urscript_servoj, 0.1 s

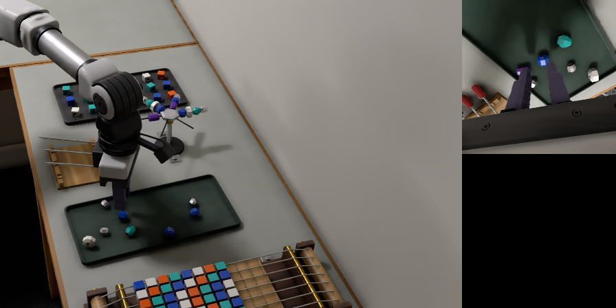R joints -47 87 95 123 96 88 -41, 629 -103 53, 0 0 -100, -59 -81 0, 23. Torso joints 637. Base. Camera 279 -969 930, 43 64 -64, 86 -50 7
servoj([-0.8195, 1.5099, 1.6544, 2.1529, 1.6727, 1.5348, -0.7089])
rq_move(202)
set_torso([0.637])
set_base([0.000, 0.000, 0.0000])

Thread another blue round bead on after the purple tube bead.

servoj([-0.8087, 1.5012, 1.6717, 2.1595, 1.6909, 1.5258, -0.7127])
set_base([0.000, 0.000, -0.0001])
